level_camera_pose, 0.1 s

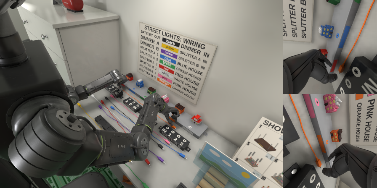R 215 658 589, 42 80 -44, 69 3 72, 15, tips 13 19 105, 13 58 105, 5 37 62, -8 34 56, -18 33 50. L -124 656 944, -40 81 44, -74 1 -68, 15, tips 13 -20 105, 13 -58 105, 5 -37 62, -8 -34 56, -18 -33 50. Base. Camera 701, 3 62 79, 100 -5 0
R554664397542580456569503572015t500500500i500500500m500500500r500500500l500500500 L469664486460581544426501432015t500500500i500500500m500500500r500500500l500500500 B500500500

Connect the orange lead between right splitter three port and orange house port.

R554666397538581455572505569013t500503500i500498500l501500499 L469666486460581543427500432013t500497500i500503499r500501500l500501500
